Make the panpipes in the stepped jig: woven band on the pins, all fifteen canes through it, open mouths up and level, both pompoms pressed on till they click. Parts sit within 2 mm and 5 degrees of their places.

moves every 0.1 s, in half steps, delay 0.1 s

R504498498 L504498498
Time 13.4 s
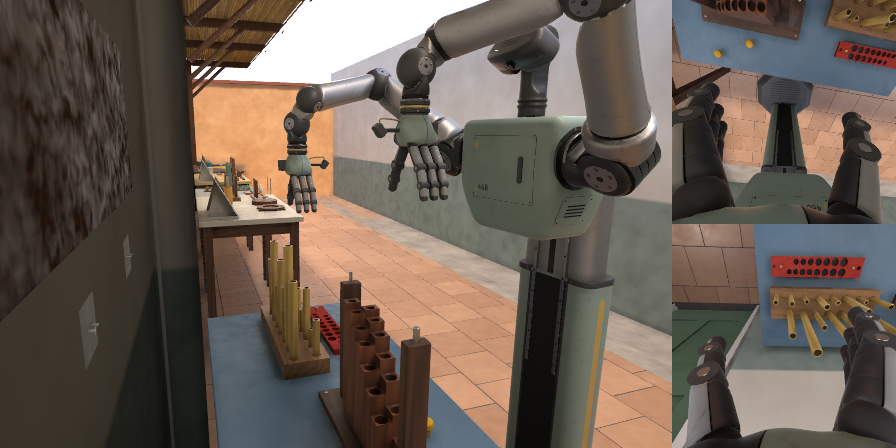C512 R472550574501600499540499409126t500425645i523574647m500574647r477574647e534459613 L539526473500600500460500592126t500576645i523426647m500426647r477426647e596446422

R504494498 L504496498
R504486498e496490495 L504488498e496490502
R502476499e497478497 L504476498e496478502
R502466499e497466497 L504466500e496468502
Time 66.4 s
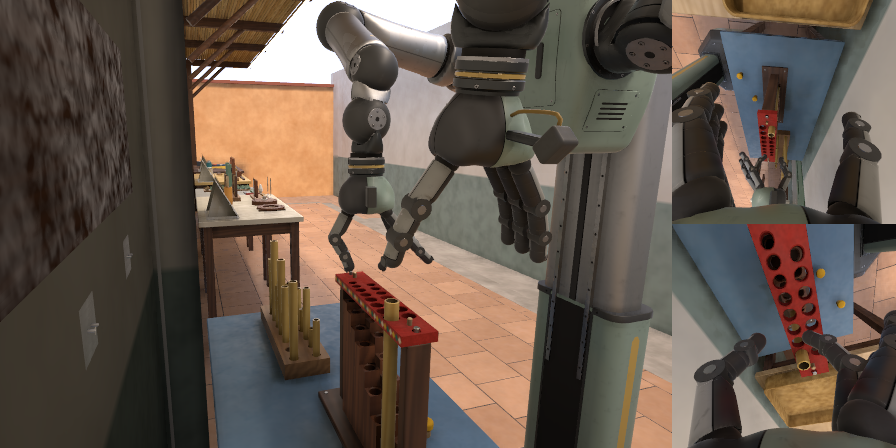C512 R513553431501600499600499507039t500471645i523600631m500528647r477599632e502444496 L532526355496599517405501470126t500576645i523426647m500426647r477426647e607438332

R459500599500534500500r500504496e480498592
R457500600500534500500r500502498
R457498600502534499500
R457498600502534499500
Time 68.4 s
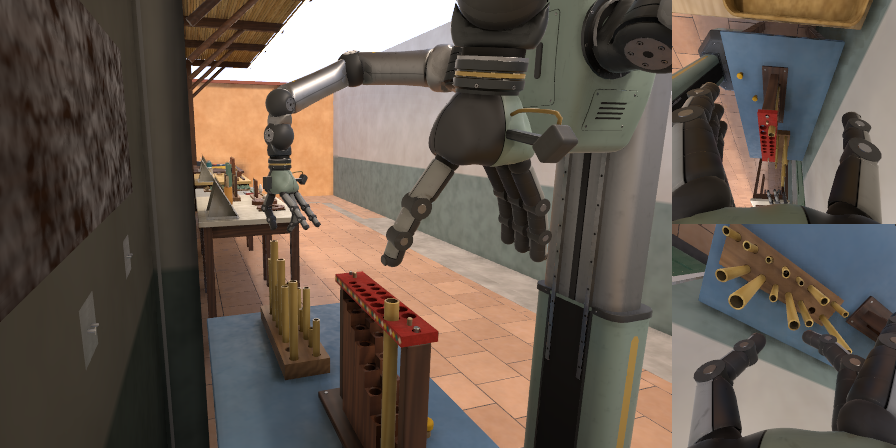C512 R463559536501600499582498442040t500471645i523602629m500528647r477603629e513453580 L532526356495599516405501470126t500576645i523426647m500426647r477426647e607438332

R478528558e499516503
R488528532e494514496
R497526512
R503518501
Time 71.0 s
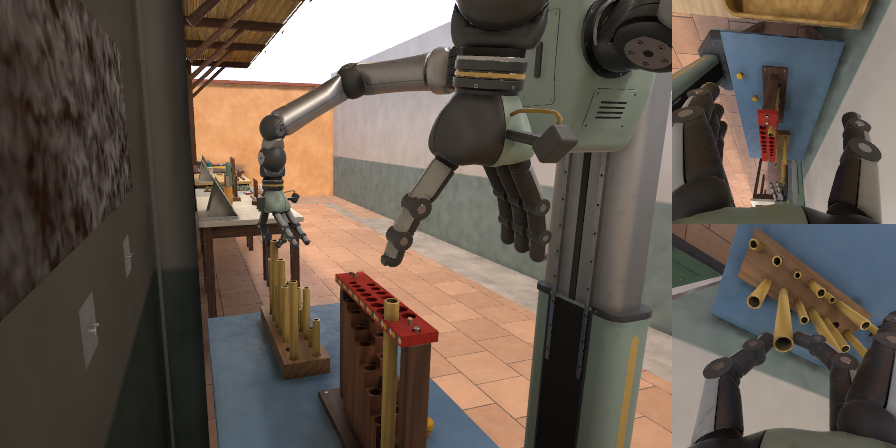C512 R457573549500600499582499442018t500481644i523598633m500516646r477599632e513461580 L532526356496599516405501469126t500576645i523426647m500426647r477426647e607438332

R503442501i500497503m500494499r500494505
R503420501i500498501r500493505
R504402500r500493504e510460509
R504396500t500505499r500497502e510460507
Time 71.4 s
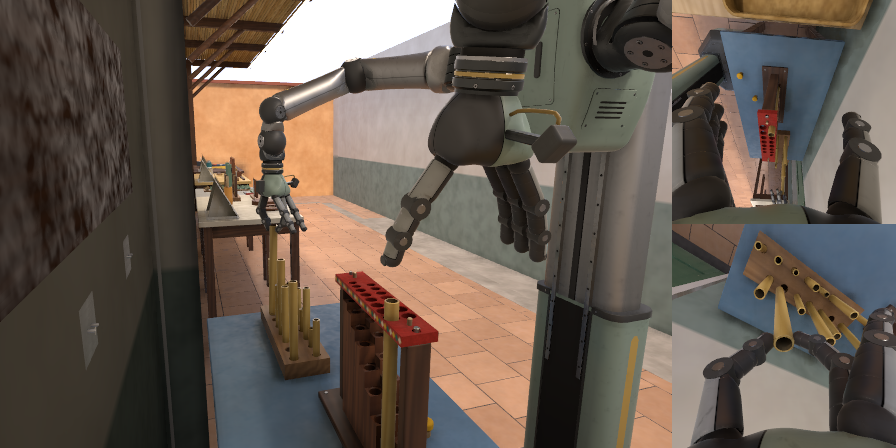C512 R457557549500600499582500442017t500481644i523589640m500516646r477590639e516454584 L532526356496599516405501470126t500576645i523426647m500426647r477426647e607438332

R504394498i500502498m500493498r500497502e512460508
R505396496r500495503e507462501
R507396490499500498500m500492497r500497502e505456496
R511398486e505448491
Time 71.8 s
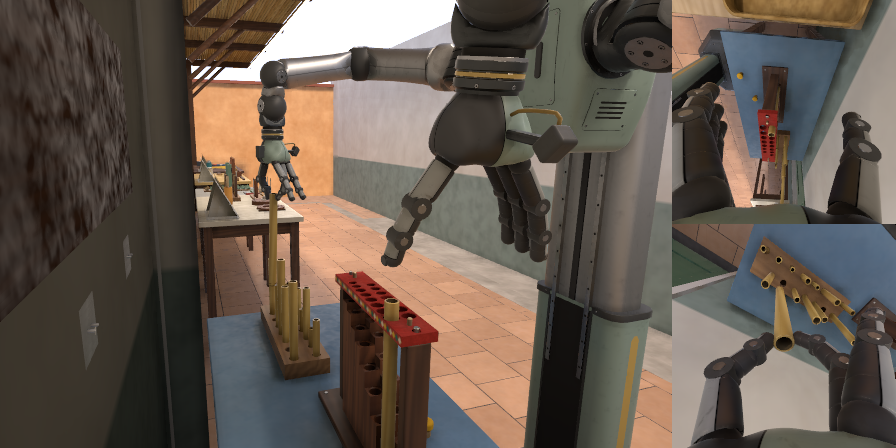C512 R457537548500600499582500442017t500482645i523586642m500516646r477586641e519448586 L532526356496599516405501470126t500576645i523426647m500426647r477426647e607438332

R515400480r500499500e508438488
R521406473e508434483
R527414466e506438480
R532426459r500498501e506444480
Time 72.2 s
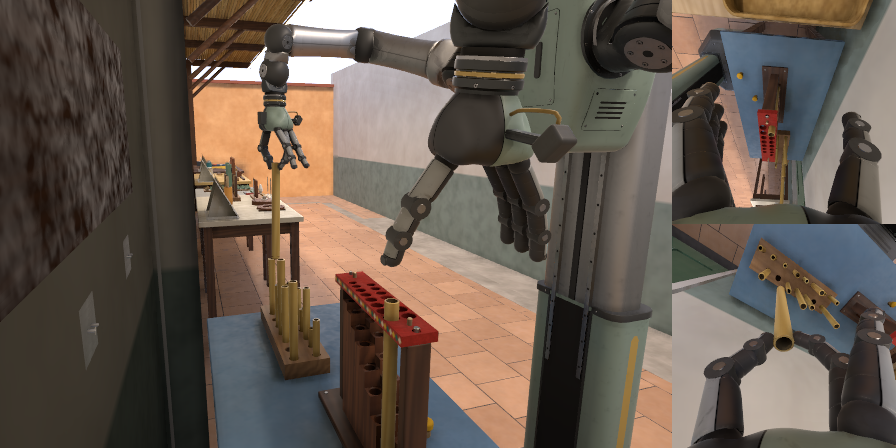C512 R460516544500600499582500442017t500481645i523586642m500516646r477584642e521435585 L532526356496599516405501470126t500576645i523426647m500426647r477426647e607438332

R536446449e505456481
R543466439e500468480
R549478432e500464476
R553482426e497464473
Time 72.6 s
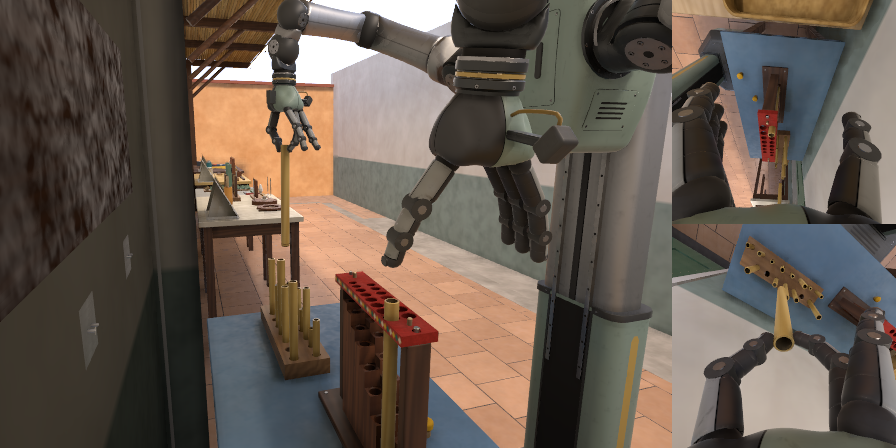C512 R469506532500600500582500442017t500481645i523586642m500516646r477583643e523426582 L532526356496599516405501469126t500576645i523426647m500426647r477426647e607438332

R558482419e492474473
R560482414e488476468
R560482414e492460458
R560482414e494456452
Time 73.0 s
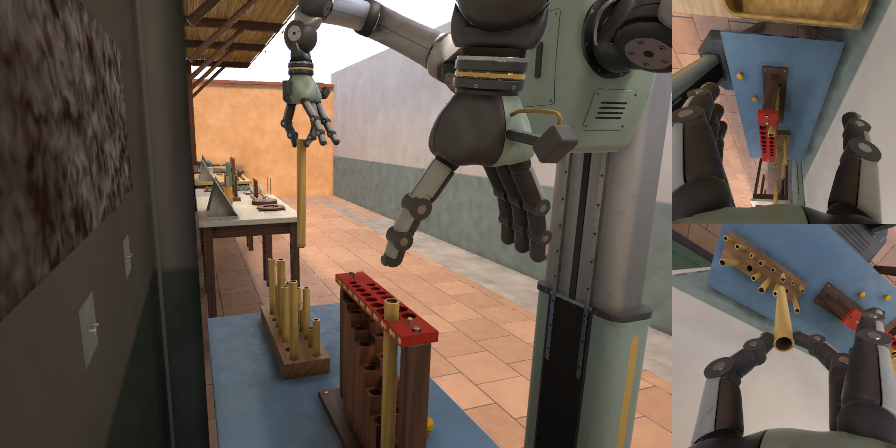C512 R481502514500600500581500442017t500481645i523586642m500516646r477583643e523419576 L532526356496599516405501470126t500576645i523426647m500426647r477426647e607438332

R561484416e489468450
R561484416e485474447
R561482416
R560484414
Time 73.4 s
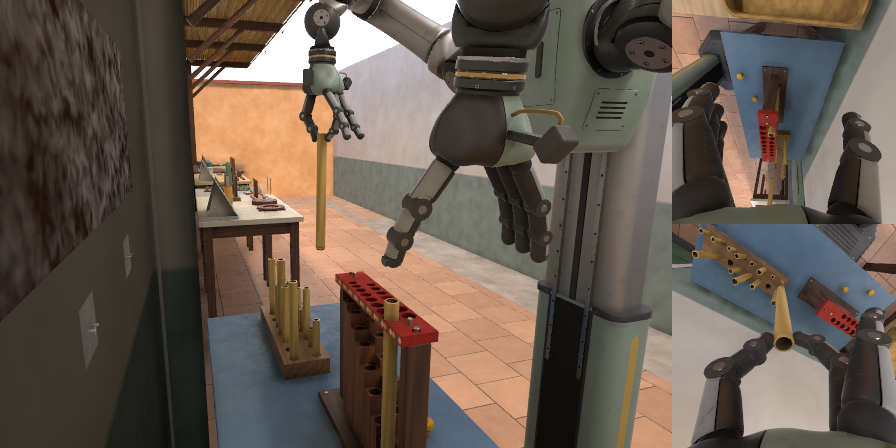C512 R494499496500600500581500442017t500481645i523586642m500516646r477583643e521411566 L532526355496599516405501470126t500576645i523426647m500426647r477426647e607438332

R559488415
R555492412e485478426
R553496411499500498500e486480419
R547498409e486488414
